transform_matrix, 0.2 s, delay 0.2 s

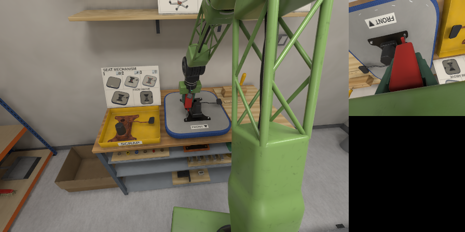R 696 200 1014, 18 6 -98, -27 96 0, 41. Base. Camera 22 204 1534, 72 8 -69, 11 -99 0
matrix: -0.946 -0.268 0.183 0.696 -0.262 0.963 0.055 0.200 -0.191 0.004 -0.982 1.014; gripper: 0.041
base: 0.000 0.000 0.000

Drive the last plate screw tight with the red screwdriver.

matrix: -0.947 -0.264 0.185 0.691 -0.259 0.964 0.054 0.168 -0.193 0.004 -0.981 1.041; gripper: 0.032
